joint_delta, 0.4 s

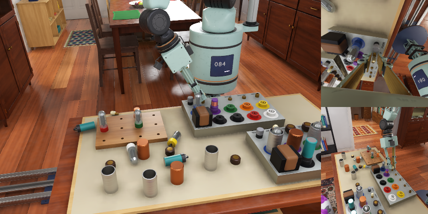R joints 39 42 122 36 41 -163, 526 -238 94, 0 49 -87, -100 -1 -1, 25. Torso joints 154. Base. Camera 1453 -517 617, -85 11 -52, 15 99 -3

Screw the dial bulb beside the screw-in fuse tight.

R418440573413319627500 B500500500
